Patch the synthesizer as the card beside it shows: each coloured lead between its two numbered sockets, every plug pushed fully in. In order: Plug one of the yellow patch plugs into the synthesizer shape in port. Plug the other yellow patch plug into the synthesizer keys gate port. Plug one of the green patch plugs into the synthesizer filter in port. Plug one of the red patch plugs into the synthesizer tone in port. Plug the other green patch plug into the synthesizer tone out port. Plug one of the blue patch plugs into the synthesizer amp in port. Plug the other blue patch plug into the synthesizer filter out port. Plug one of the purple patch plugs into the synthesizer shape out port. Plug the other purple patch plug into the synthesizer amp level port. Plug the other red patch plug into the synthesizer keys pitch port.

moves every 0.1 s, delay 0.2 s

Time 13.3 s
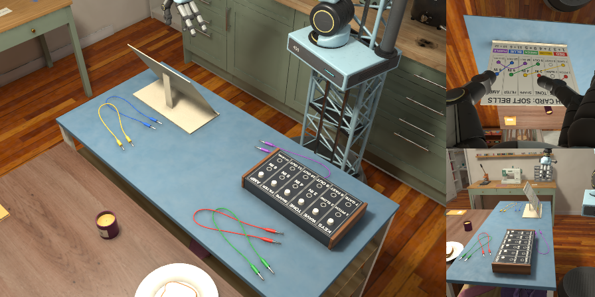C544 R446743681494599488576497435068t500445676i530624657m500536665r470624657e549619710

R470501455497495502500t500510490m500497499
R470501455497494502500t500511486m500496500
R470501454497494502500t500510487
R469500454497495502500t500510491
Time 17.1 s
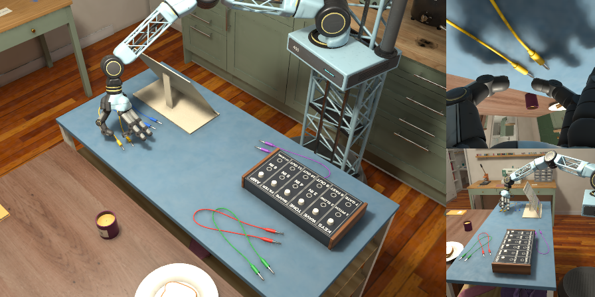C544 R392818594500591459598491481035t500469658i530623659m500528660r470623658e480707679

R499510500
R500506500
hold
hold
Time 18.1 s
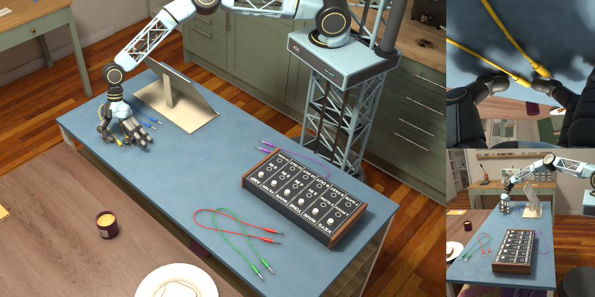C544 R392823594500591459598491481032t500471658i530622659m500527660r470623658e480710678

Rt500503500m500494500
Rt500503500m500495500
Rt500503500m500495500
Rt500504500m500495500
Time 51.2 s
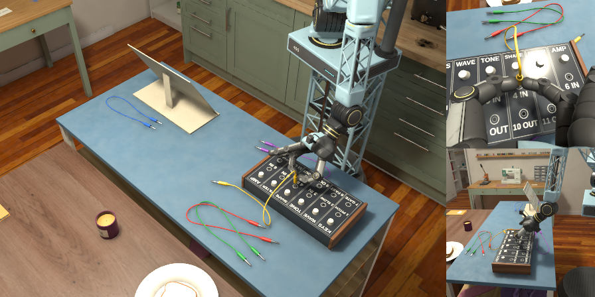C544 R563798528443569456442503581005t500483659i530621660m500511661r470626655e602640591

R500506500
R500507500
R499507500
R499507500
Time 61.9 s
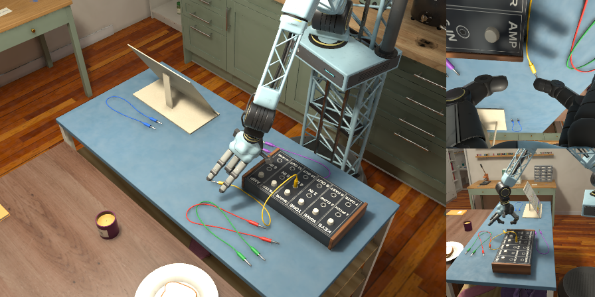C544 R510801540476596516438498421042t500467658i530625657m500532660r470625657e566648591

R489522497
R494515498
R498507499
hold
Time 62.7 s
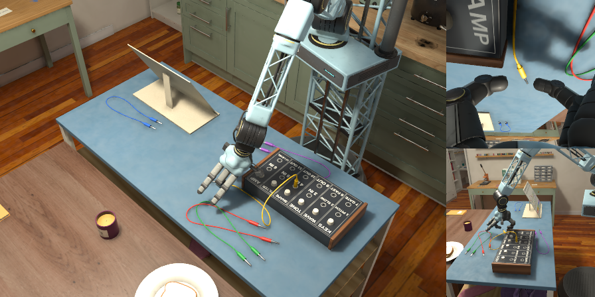C544 R503813538473595516442497418042t500467658i530625657m500532660r470625657e563656585

R494512503t500506500m500495500
R492518503500499500500
R493519502m500495500
R496517502500499500500t500503500m500495500
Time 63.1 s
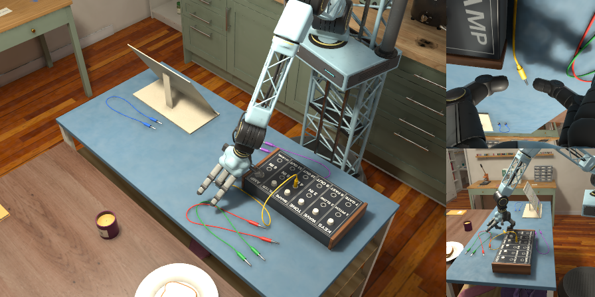C544 R501817539473595516443497418034t500471658i530625657m500528660r470625657e561659584

R498513501m500495500
R500510500t500503499m500495500
R500506500t500503499m500495500
R500503500t500504499m500495500
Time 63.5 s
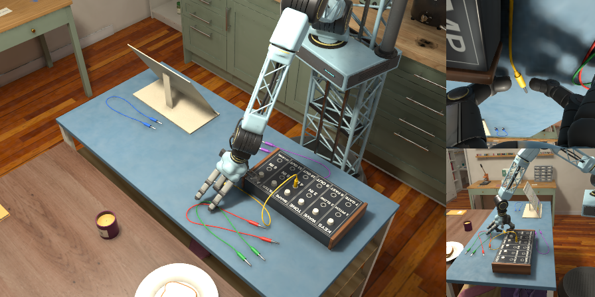C544 R500822540473595516443498418026t500473658i530625657m500523660r470625657e560664582

Rm500495500
Rt500504500m500495500
Rt500504500m500495500
Rt500504500m500495500
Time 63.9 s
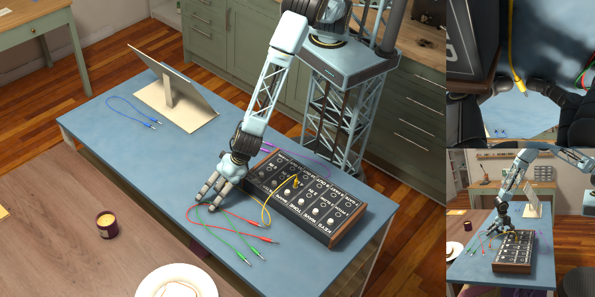C544 R500824539473595516443497418017t500477658i530625657m500517660r470625657e560664581

Rt500504500m500495500
Rt500504500m500495500
Rt500502498i500499501m500496497r500499501
Rt500507495i500494505m500487491r500494505
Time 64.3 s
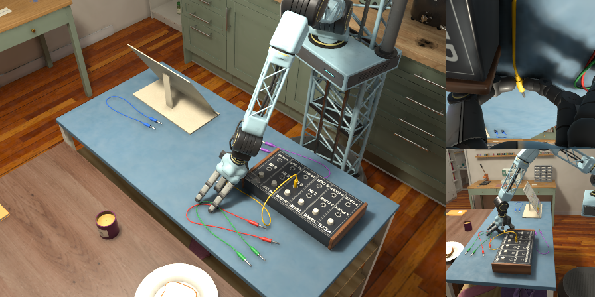C544 R500824539473595516443497418008t500481658i530625657m500512661r470625657e560664581

Rt500513492i500493506m500479485r500493506
Rt500514491i500493506m500477484r500492506
Rt500516491i500492506m500476484r500492506
Ri500492506m500475484r500492506
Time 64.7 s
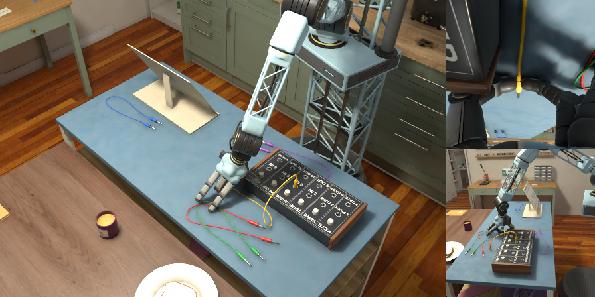C544 R500824539473595515443497418006t500482657i530623658m500511659r470619662e560664581

Rr500492505e507503495
Ri500492506m500475483r500492505e515504491
Rr500492505e519506488
R500502501t500516490i500492506r500492505e520507488
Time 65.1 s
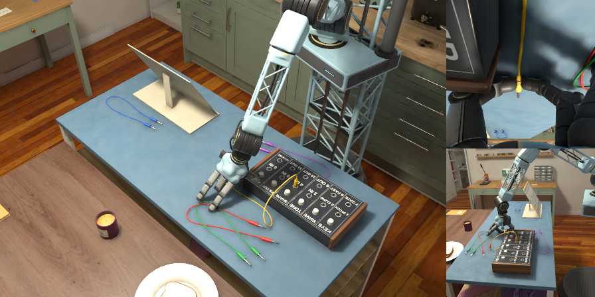C544 R500823539472595515443496418005t500482658i530620661m500510660r470608669e563664580

Rr500492504e520508488
Re520509488
Rr500495502e520509488
Re520510488
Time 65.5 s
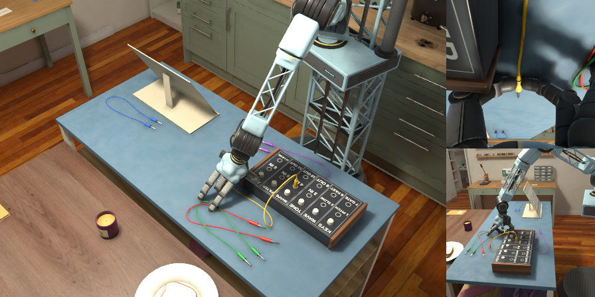C544 R500823539472595514443496418005t500482658i530619661m500510660r470599674e571666576

Re520511488
Re520512488
Re520513488
Re521513488
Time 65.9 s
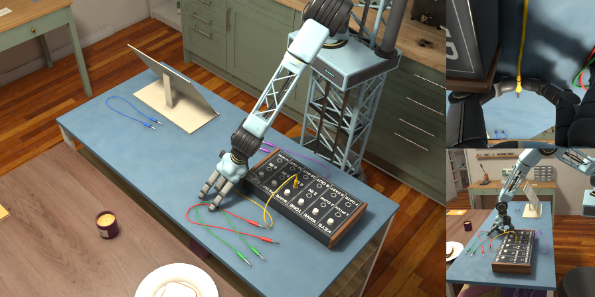C544 R500823539472595514443496418005t500482658i530619661m500510660r470596675e579669572

R500501501e520513489
R500494501e515506494
R500486501501501499500e508496501
R499473500499506497500i500492506m500475482r500498501
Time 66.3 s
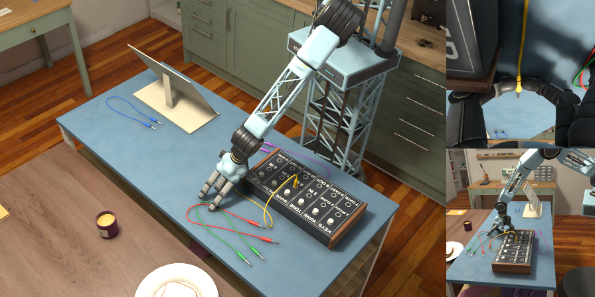C544 R500823539473595515443496418005t500482658i530617663m500510660r470596675e586672569

R499464500497510495500i500492505
R499460499495514493500i500492505
R500461499494516492500i500492505
R504464495493517492500i500492505
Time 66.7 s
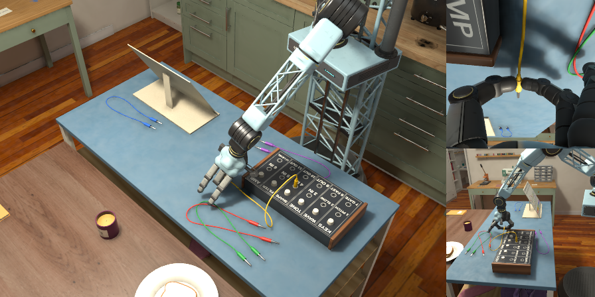C544 R500812539478597514436497424005t500482658i530608669m500510660r470595676e584663575

R510467491492516493500i500491504
R515471487491517493500
R518474484491517494500
R521479482491517494500i500498501e507484511
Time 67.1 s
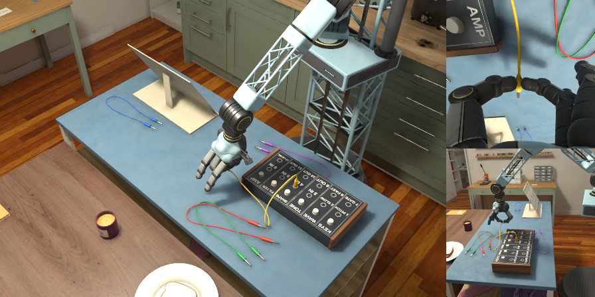C544 R504796536492600506417497444005t500482658i530596675m500510660r470594676e581653582

R524482480491516495500
R525485480490516496500
R525486480490517496500
R526488479489517497500
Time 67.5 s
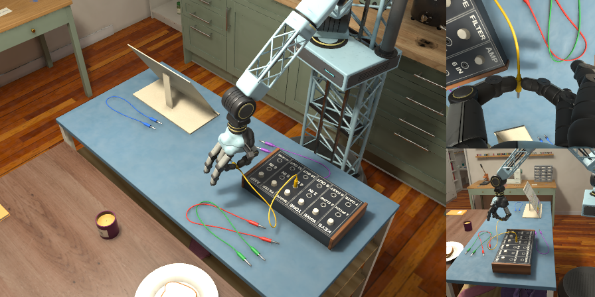C544 R513788528499600493406497465005t500482658i530595676m500510660r470594676e585646587

R528490478489517497500
R528491479489516498500
R527492480490516499500
R529492481489517500500e521488510
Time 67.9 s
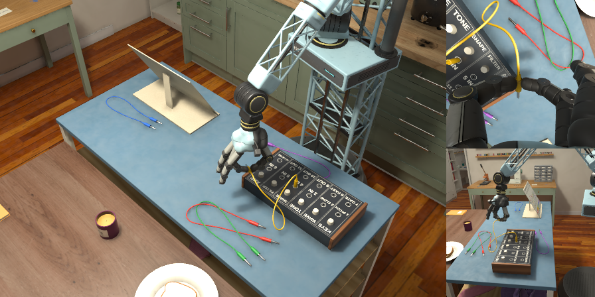C544 R523784520500598480401498487005t500482658i530594676m500510660r470594676e589640592

R531492481489517500500
R532492483489516501500
R532492485489516502500
R533493486490517503500
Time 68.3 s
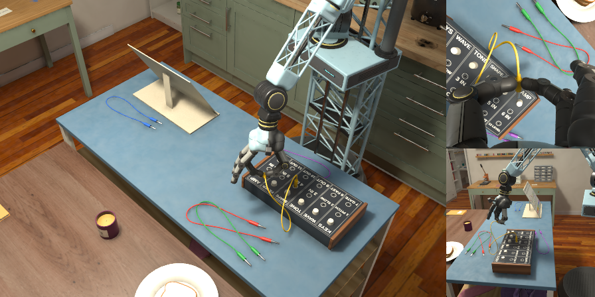C544 R536781512495594466401498511005t500482658i530594676m500510660r470594676e598635596

R534493488490517503500
R536493489490516504500
R535493491490516505500
R537494493490517505500
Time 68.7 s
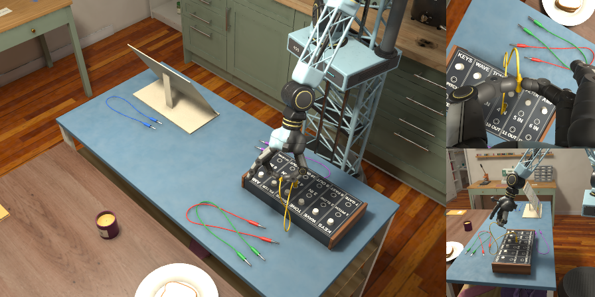C544 R549778506482588456406498535005t500482658i530594676m500510660r470594676e607631601

R538494495491517506500e524496507
R537494498491517506500e528499505
R537495500492516507500e533503502
R538496500492516508500
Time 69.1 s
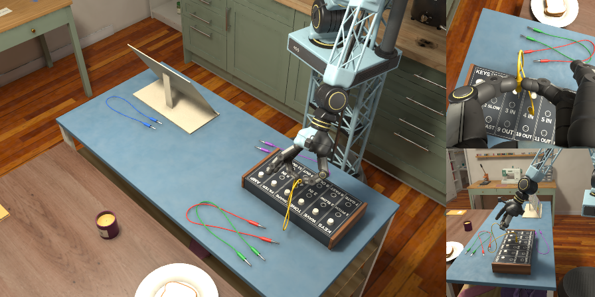C544 R564775503465579451417498556005t500482658i530594676m500510660r470594676e618629604

R538496501492517508500
R537497503492517508500
R538498503493517509500
R538501503494517510500
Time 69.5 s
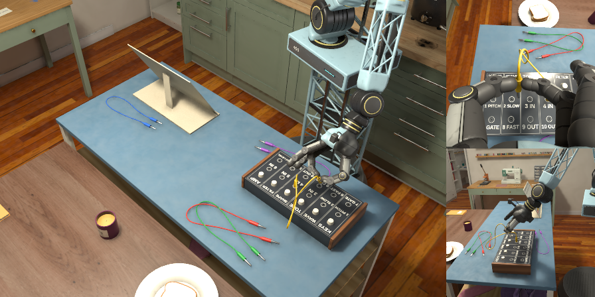C544 R579773504446569452433499575005t500482658i530594676m500510660r470594676e632632604

R538502502495517510500
R537507503495516510500e539530486
R534512502495516510500e540537482
R527522501496517511500e538546476
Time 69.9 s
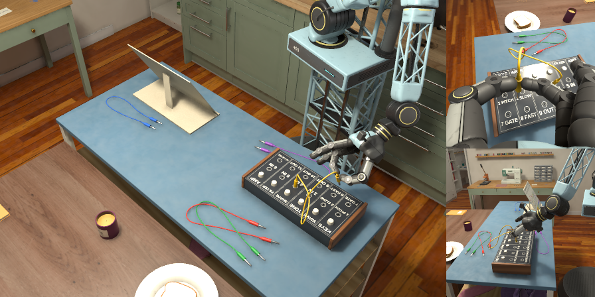C544 R594773506427558462453499588005t500482658i530594676m500510660r470594676e646642600

R518531499497517511500
R508536499498513509500
R503534500498509506500
R500526500499505503500
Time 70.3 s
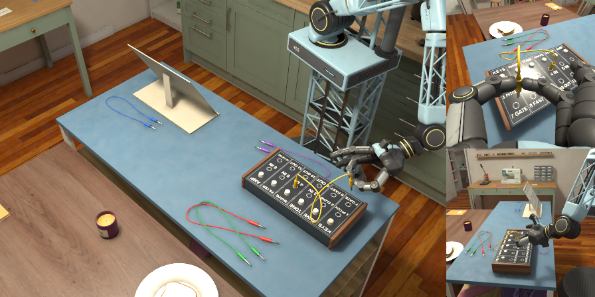C544 R604782507413544478475499597005t500482658i530594676m500510660r470594676e660661590

R499518500
R499508500500500501500
hold
R500499500
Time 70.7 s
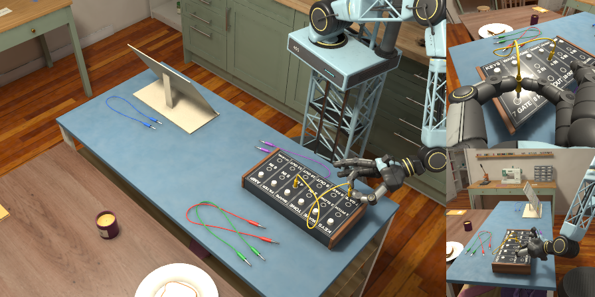C544 R604792507410540484482499598005t500482658i530594676m500510660r470594676e662670585

hold
R500500500
R501503501499500499500
R501507502498500499500
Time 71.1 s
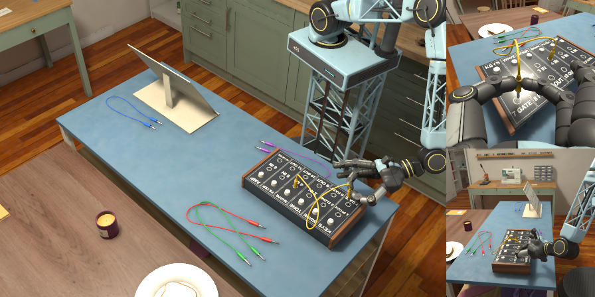C544 R604793507410540484482499598005t500482658i530594676m500510660r470594676e662670585

R500508502e506506500
R500506501499500500500
R501504500
R500504500
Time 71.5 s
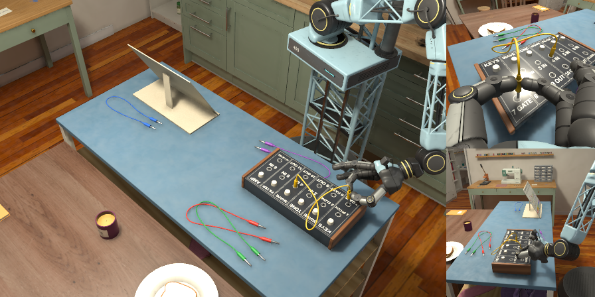C544 R604795508410540483482501598005t500482658i530594676m500510660r470594676e664672585

R500504500
R500504501
R501503501
R503502502
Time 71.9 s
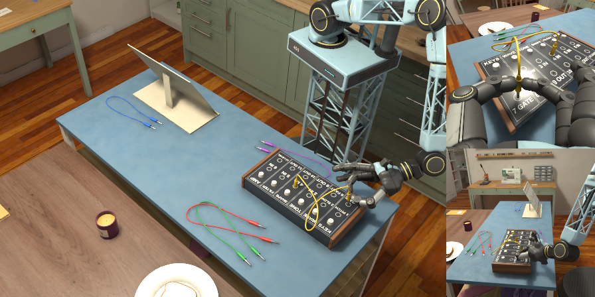C544 R604797508410540483482501598005t500482658i530594676m500510660r470594676e664673584

R504501502
R504501502
R502503501
R501505501
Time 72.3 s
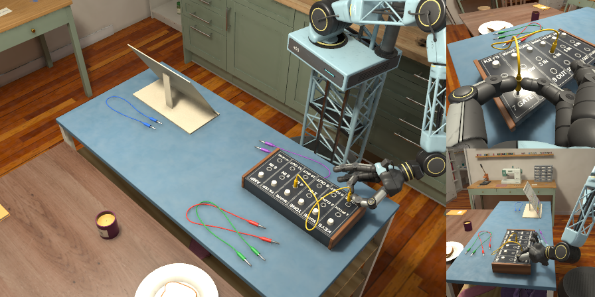C544 R606798508410540483482501598004t500482658i530594676m500510660r470594676e665674585

R500506501
R500507501
R499508501
R499508501
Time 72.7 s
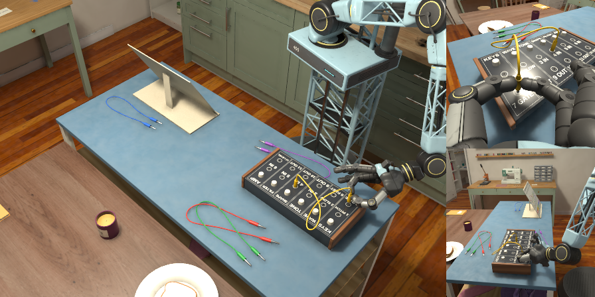C544 R606800508410540483482502598005t500482658i530594676m500510660r470594676e665676584

hold
hold
hold
hold
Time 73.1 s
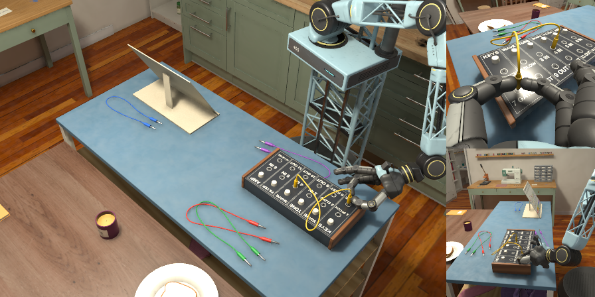C544 R607801508410540483482501598005t500482658i530594676m500510660r470594676e665677583

R498501500t500514492m500480487
R498500500t500505497m500492495
Rt500499500m500499500
R498499499500500499500m500501500
R497496499501500494500t500499500
R496493498502500488500t500498500m500502500
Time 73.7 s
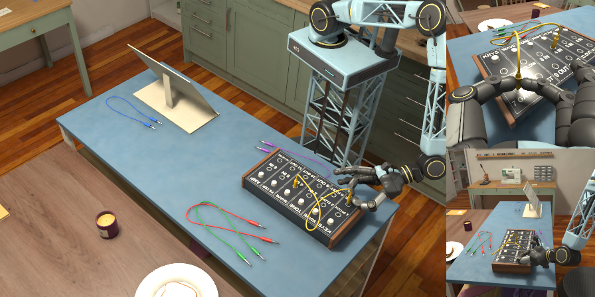C544 R606801508410541483482501598005t500481658i530594676m500510660r470594676e665677583

R495491499503500484500t500497500m500503500
R495491499503500483500t500493500i500509496m500509500r500509496
R496492499503500483500i500517491m500511500r500517491e466468505
R497494500503500484500t500497500i500517490m500507500r500520488
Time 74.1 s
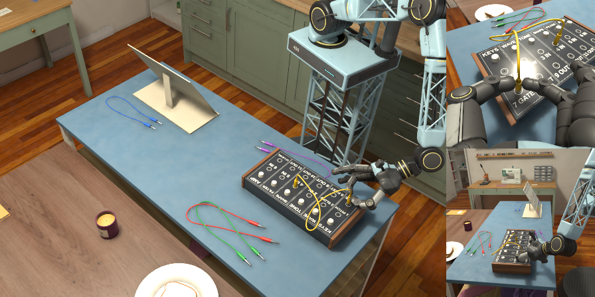C544 R605798507421560485482501598016t500476658i530600674m500516660r470599674e653664584

R499497500502500490500t500501500i500516489r500516489
Rt500502500i500514490r500514490
R501500500500500499500i500511492r500510493
Ri500506495r500506495
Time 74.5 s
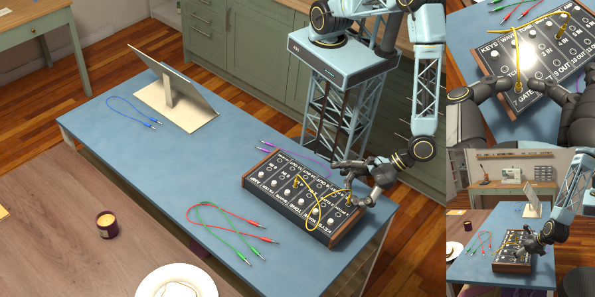C544 R604798507429569486482501598022t500476658i530618662m500521660r470618662e645657585

Rt500502500m500498500
R500501500t500505500m500495500
Ri500502498m500495500
Rt500504500m500495500
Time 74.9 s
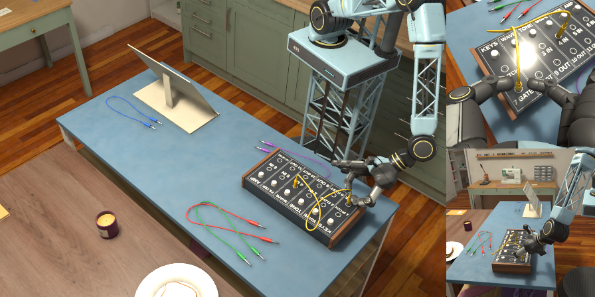C544 R604797507429569486482501598018t500478658i530622660m500519660r470622659e645657585

Rt500504500m500495500
Rt500504500m500495500
Rt500504500m500495500
R500500501t500504499m500495500
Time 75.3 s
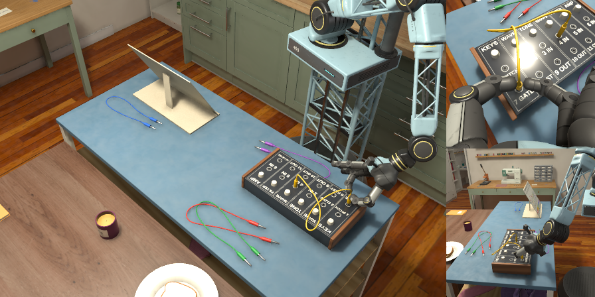C544 R605798507429569486482501598007t500483659i530622660m500513660r470622660e645657585

R500501502t500500499m500499499
R500504502t500506495i500501499m500490493r500501499
R499508501t500512492i500498502m500481487r500497502
R499509500t500516489i500494505m500476483r500494505
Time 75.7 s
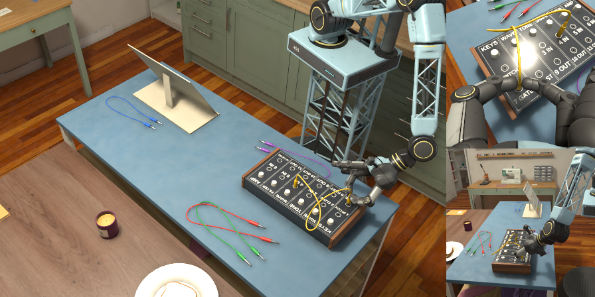C544 R605798508429569486482501598004t500483659i530621660m500511660r470621660e645657585

R500511500t500516490i500492506m500476484r500493506
R500513500i500492506r500495504
R500515501i500494505r500495503
Ri500493504r500496503
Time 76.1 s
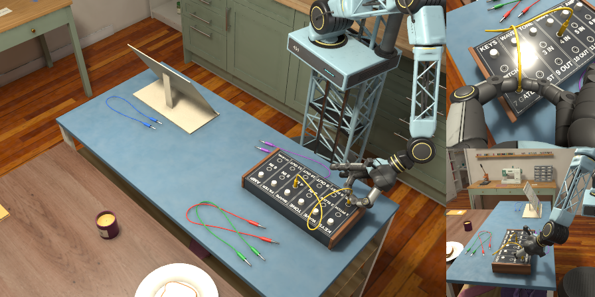C544 R604800507429569486482502598002t500485657i530613667m500510659r470613667e645659584

Ri500496503
hold
hold
R501503502t500512493i500504497m500481487r500502499
